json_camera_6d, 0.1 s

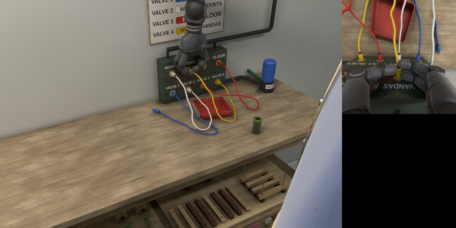R 82 -170 1279, -2 80 60, -91 23 -34, 4, tips 0 -16 158, 15 7 161, -15 14 161. Camera 650, -3 -86 -52
{"arm": {"position": [0.082, -0.170, 1.279], "rotation": [0.410, 0.554, -0.725, -0.912, 0.231, -0.339], "gripper": 0.004, "thumb": [0.000, -0.016, 0.158], "index": [0.015, 0.007, 0.161], "middle": [-0.015, 0.014, 0.161]}}

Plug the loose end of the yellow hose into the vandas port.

{"arm": {"position": [0.077, -0.177, 1.288], "rotation": [0.402, 0.558, -0.726, -0.915, 0.227, -0.333], "gripper": 0.000, "thumb": [0.000, -0.004, 0.152], "index": [0.015, -0.004, 0.154], "middle": [-0.015, 0.004, 0.155]}}
